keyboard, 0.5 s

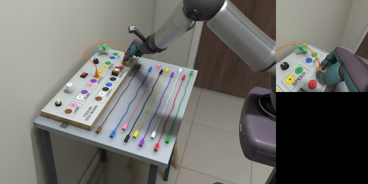R -9 657 1090, -56 82 8, 6 -6 100, 0, tips 16 36 124, 16 58 126, 7 45 64, -10 43 57, -22 41 52. Base. Camera 1534, 4 61 79, 100 -7 0

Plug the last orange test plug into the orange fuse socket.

> f1 x1 thumb 1 8 -3 index 2 -8 -4 little 0 0 -1
